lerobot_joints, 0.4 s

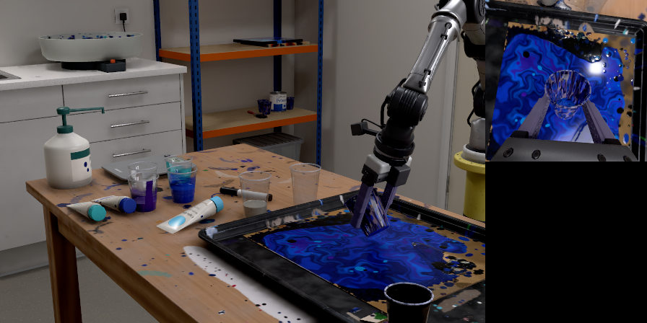R joints -18 37 18 75 -22 58 -60, 496 84 859, 0 -33 -94, -100 -2 1, 56. Camera 1329 896 1284, -54 -80 -26, -83 56 -2
{"j1.pos": -18.2, "j2.pos": 37.4, "j3.pos": 17.9, "j4.pos": 74.5, "j5.pos": -21.8, "j6.pos": 58.4, "j7.pos": -60.0, "grip.pos": 71}

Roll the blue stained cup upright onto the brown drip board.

{"j1.pos": -27.6, "j2.pos": 50.4, "j3.pos": 15.5, "j4.pos": 63.7, "j5.pos": -38.1, "j6.pos": 79.0, "j7.pos": -43.5, "grip.pos": 67}
